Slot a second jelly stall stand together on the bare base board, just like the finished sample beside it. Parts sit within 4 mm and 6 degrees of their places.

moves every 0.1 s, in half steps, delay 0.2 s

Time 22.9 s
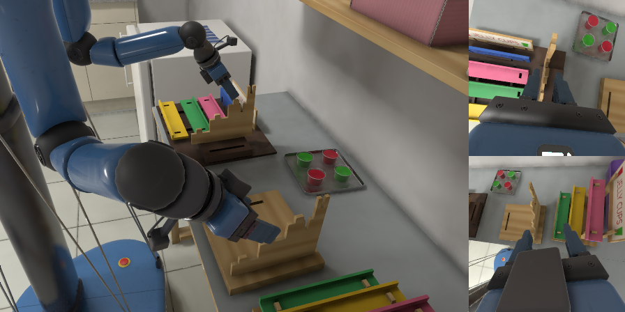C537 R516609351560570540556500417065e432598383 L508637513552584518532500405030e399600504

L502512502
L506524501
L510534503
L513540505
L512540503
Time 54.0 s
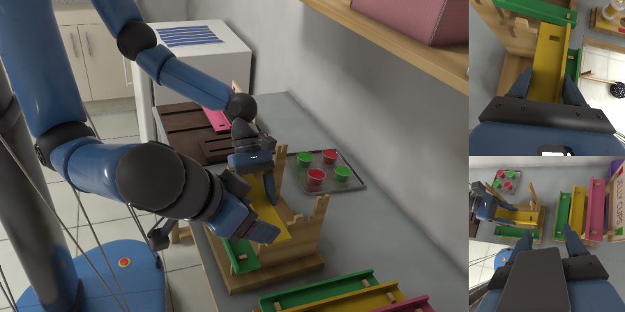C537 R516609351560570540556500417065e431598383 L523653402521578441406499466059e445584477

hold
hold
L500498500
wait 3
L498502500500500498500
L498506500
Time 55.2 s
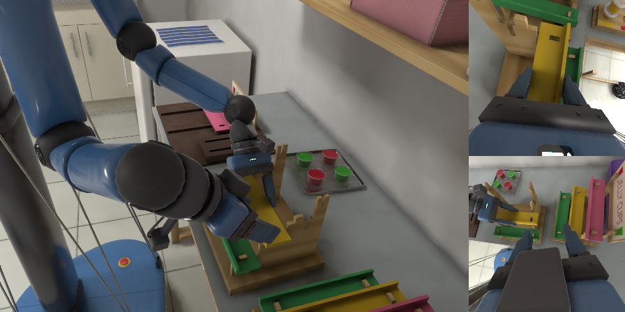C537 R516609351560570540556500417065e431598383 L522655402522578441406501466059e445584477

L500510500
L500508500
L500510500
L500510500
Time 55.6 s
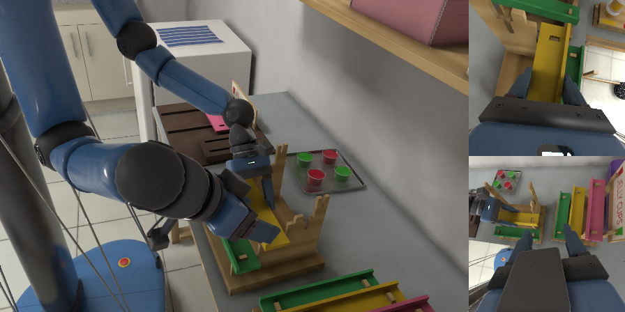C537 R516609351560570540556500417065e431598383 L522657402523577441406502466059e445584476

L500510500
L498510500
L498512502
L498514502
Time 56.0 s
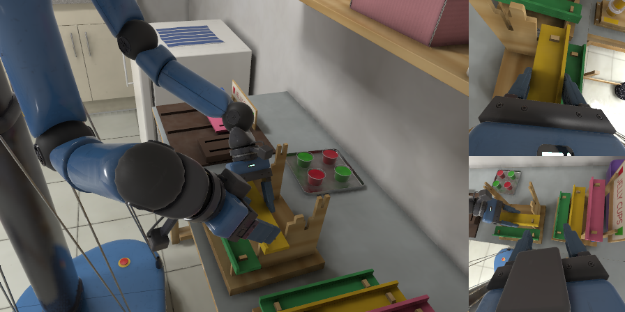C537 R516609352560570540556500417065e431598383 L523658402523577441406502466059e446583476

hold
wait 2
L498510502500500504510
L498508502
L498506502
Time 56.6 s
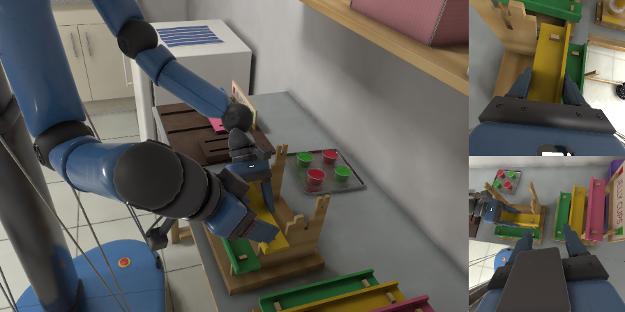C537 R515609352560569540556500417065e431598383 L523659402524577441406503466059e446583475

L498504502
L498502502
hold
L500498500
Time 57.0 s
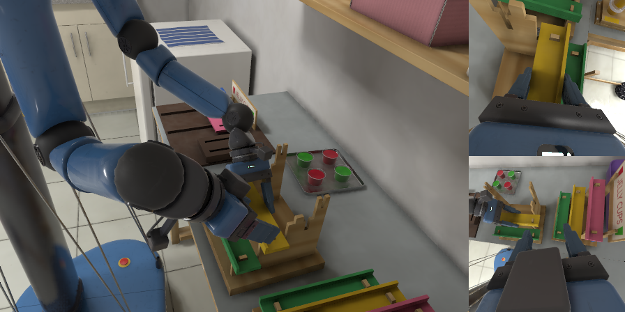C537 R516609351560570540556500417065e432598383 L522659402523577441406502466064e446583476

hold
hold
hold
hold
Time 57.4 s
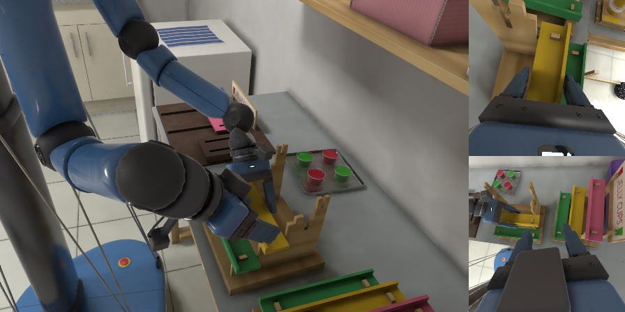C537 R516609351560570540556500417065e432598383 L522659402523578441406501466069e446583475

hold
L498484504
L495466513
L492450523
L489438533
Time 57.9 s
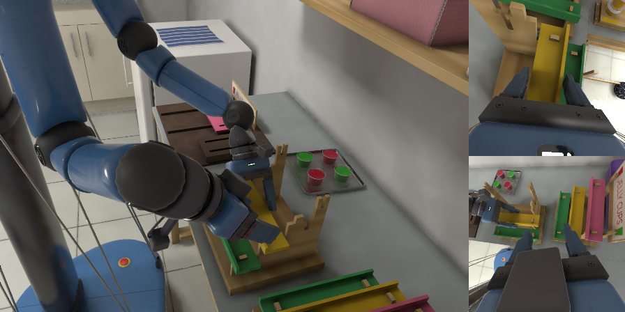C537 R516609351560570540556500417065e432598383 L522655403523578441406501466069e444585477

L487434550
L489438565502500500500
L488450580502500502500
L489462592502500504495
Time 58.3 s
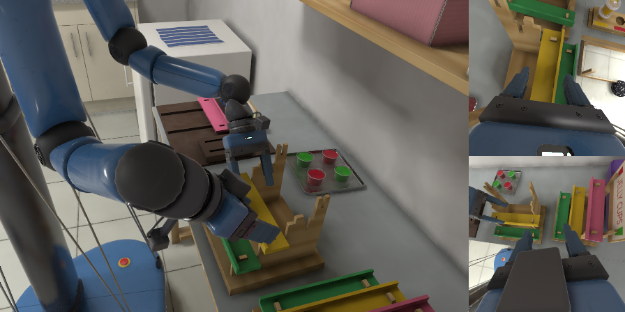C537 R516609351560569540556500417065e432598383 L519640416523578442406502465069e435591486

L490474600502502502500
L490480604504502502491
L489486606
L489492606504500502492
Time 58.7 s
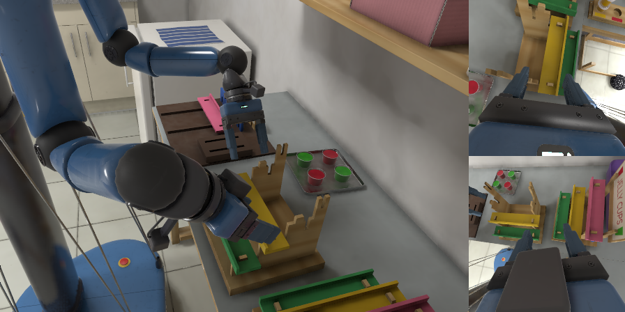C537 R516609352560570540556500417065e432598383 L517635436521580443406501466064e429595494

L489498608504500504500
L491502607502502504495
L491504607502502502500
L489506606504500502494
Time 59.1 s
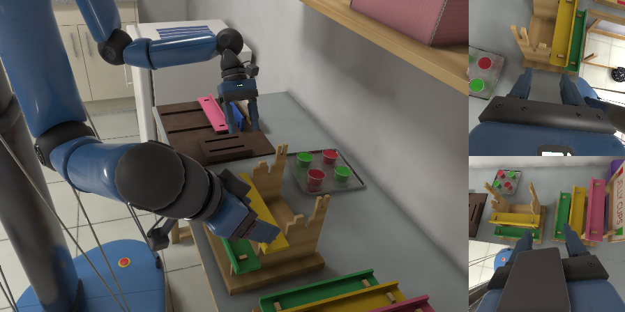C537 R516609351560569540556500417065e432598383 L514633459520581445406500466051e424597501

L487508606504500502500
L487508606504500502495
L485510608
L485510608504502502500
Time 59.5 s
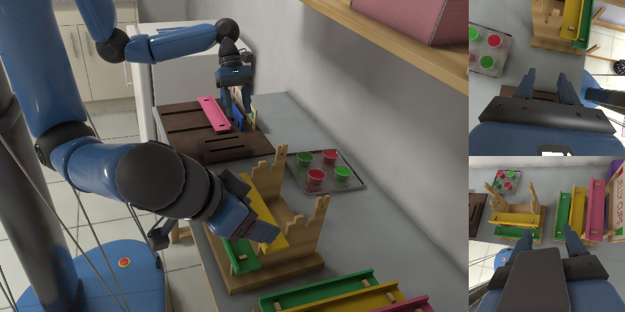C537 R516609351560570540556500417065e432598383 L511635486519583447406500466040e421598506

L485510606
L485510606504500502496
L483510606
L483508606
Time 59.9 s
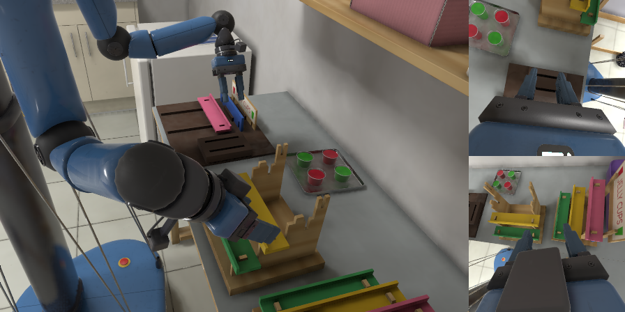C537 R516609352560570540556500417065e431598383 L507637507518584449406500467036e421598511

L483508606504500502500
L483508606504502502497
L485508606504502502500
L485506606
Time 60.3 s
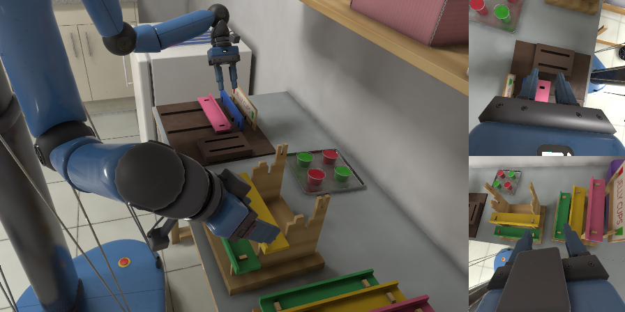C537 R516609351560569540556500417065e431598383 L503639530517585450405500467033e424596519

L483506604504500500500
L482506598
L486504582504500502500
L490502559
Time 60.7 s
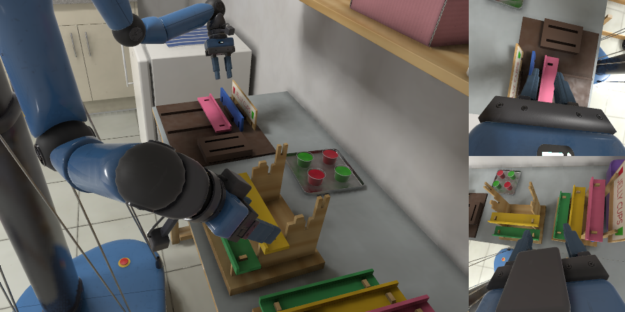C537 R516609352560570540556500417065e432598383 L499640553517586451405501468033e429592529

L495500531
hold
hold
hold
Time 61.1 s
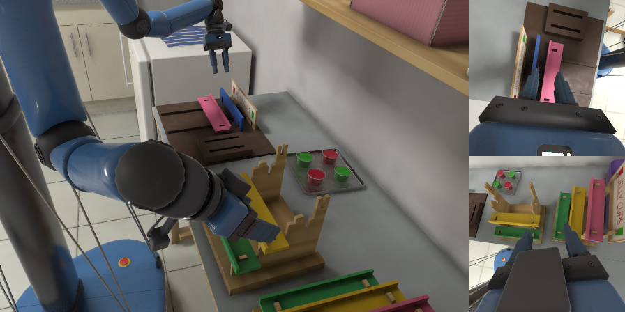C537 R516609352560570540556500417065e431598383 L498640562517586453405500468033e431590534

hold
hold
R500504500 L500506500
R500518500e500518500 L500518500e500518500
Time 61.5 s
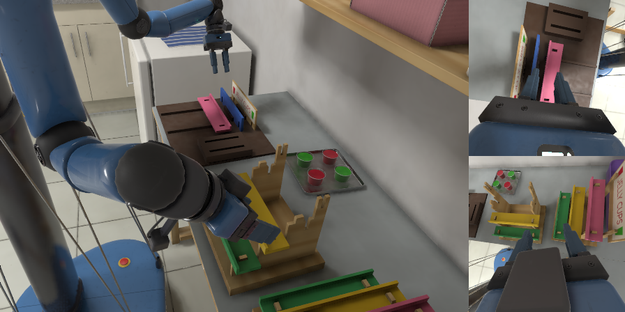C537 R516609351560570540556500417065e431598383 L498640561517587453405501468033e431590533

R500534500e500536500 L500534500e500536500
R500544500e500544500 L500544500e500544500
R500548500e498542502 L500548500e500542500
R500546500e498540502 L500546500e500540500
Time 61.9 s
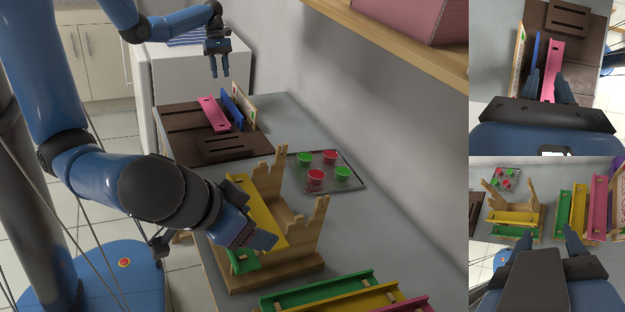C537 R516616351560570540556500417065e431605383 L498648561517587453405500468033e431596533

R500536500e500538500 L500536500e500540500
R498522500e504534496 L500522500e500536500
hold
hold
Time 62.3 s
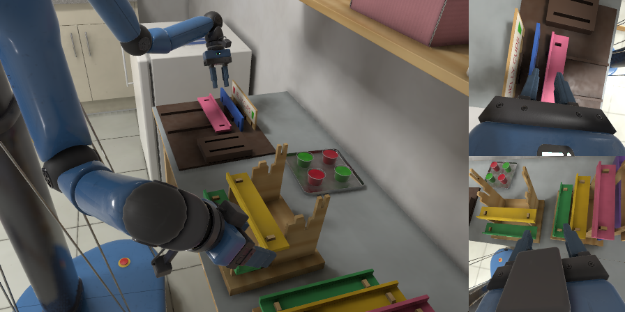C537 R516624352560570540556500417065e431613383 L498656561517587453405500468033e431605533

hold
L498500500
R500500500
L506506499
L518518500
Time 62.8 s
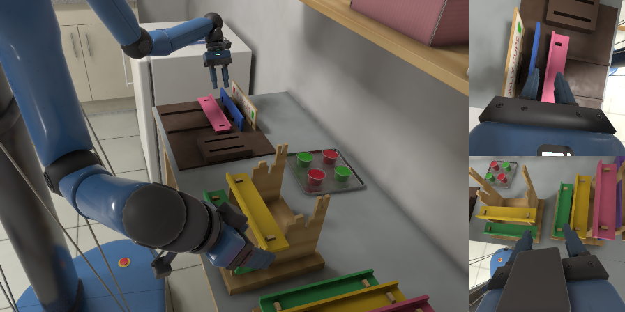C537 R516624351560570540556500417065e431614383 L498656561517587453405501468033e431605533

L530530503
L538542502
L536550498
L528552495
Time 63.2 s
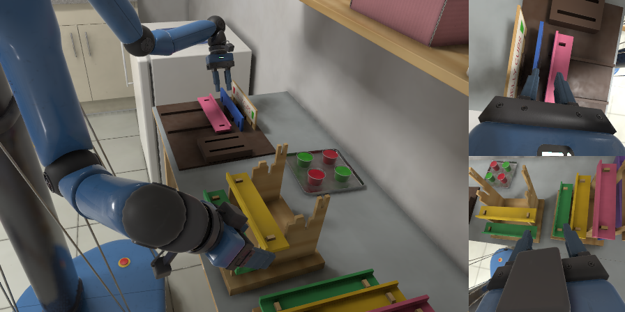C537 R516624351560570540556500417065e431614383 L502661562517586453405500468033e435602536

L519548494
L511544491
L505536491
L501528494
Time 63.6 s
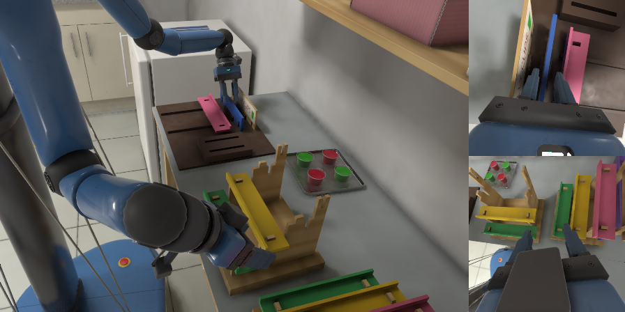C537 R516624352560570540556500417065e432614383 L508672561516586452405500468033e441599539

L502518496
hold
hold
L498500500500500500467
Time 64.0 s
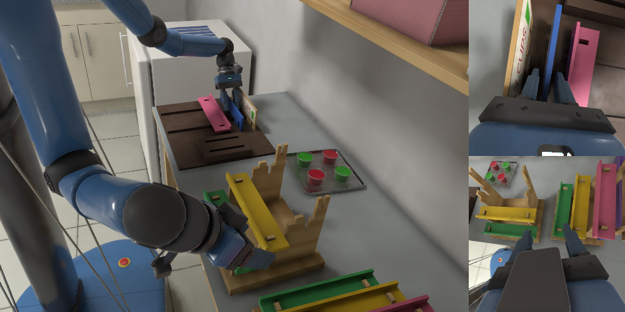C537 R516624351560570540556500417065e431614383 L509678559517586453405500468033e442598539

hold
hold
hold
hold
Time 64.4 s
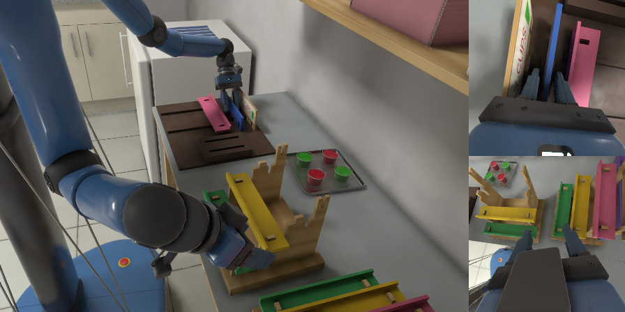C537 R516624351560570540556500417065e431614383 L509678559517587453405501468017e442598539

hold
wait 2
L502486496
L501472490
L503460472
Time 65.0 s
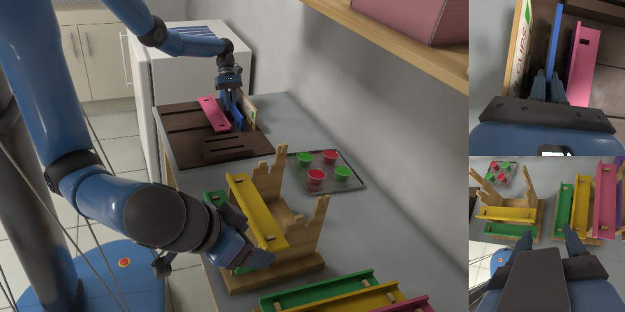C537 R516624352560570540556500417065e431614383 L509677559517587453405500468013e441598538

L505452451498500500500
L505454427496500500500
L507460411496500500500
L508464403496500500500
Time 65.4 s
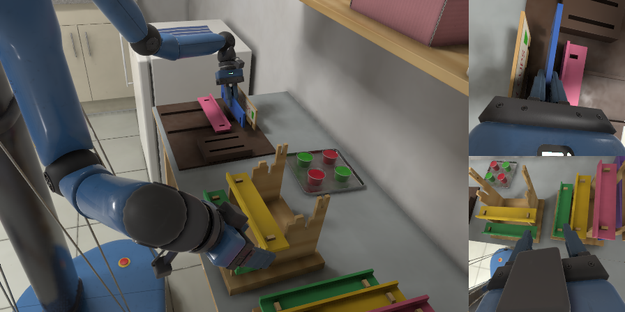C537 R516624352560570540556500417065e432614383 L510667549517586452405500467013e436604530

L508464401494500501500
L508464401
L508460401496500500500
L506458403496500500500
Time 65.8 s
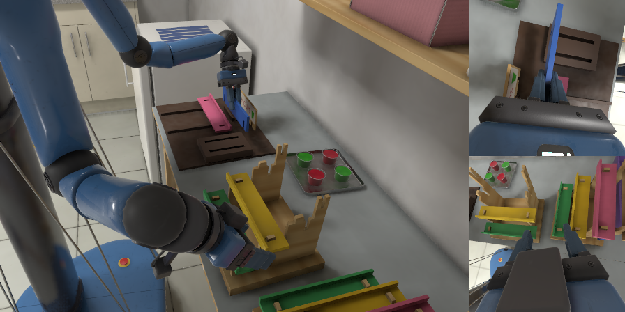C537 R516624351560570540556500417065e431614383 L512658524516585450406499467013e431609520

L506456403496500500500
L506454405
L504452405
L504452405496500500500
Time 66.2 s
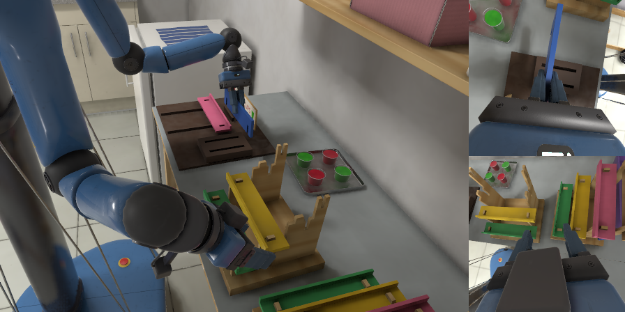C537 R516624351560570540556500417065e431614383 L514649505516584449406498467013e428611512

L504454405
L506456405
L508458403
L508462401
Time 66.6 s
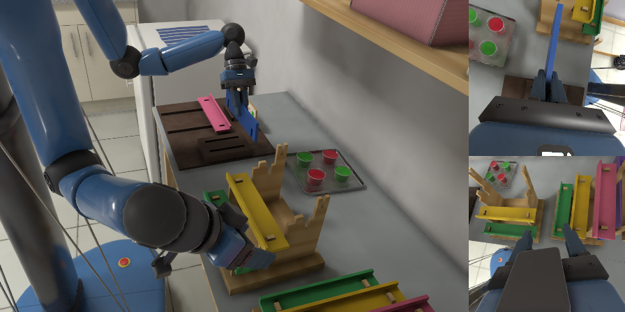C537 R516624351560570540556500417065e431614383 L515639483516584448406497467013e429611507

L508468401500500500500
L512472400
L516474398
L520482399502500500500
